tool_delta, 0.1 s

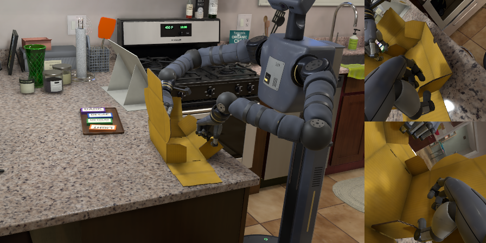R -52 649 1693, -32 88 -35, 28 -26 -92, 28, tips 16 17 107, 16 77 108, 6 44 74, -10 40 66, -22 39 60. L 139 666 1549, -7 100 -3, 38 0 -93, 11, tips 17 -28 107, 18 -66 108, 6 -44 74, -10 -40 66, -22 -39 60. Base. Camera 735, 2 35 94, 100 -6 0

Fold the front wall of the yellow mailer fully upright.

R502497508499501501501t502499500i500500500m500500500r500500500l500499500 L499500501500500500499t500498500i500502500m500500501r500500501l500500500 B500500500
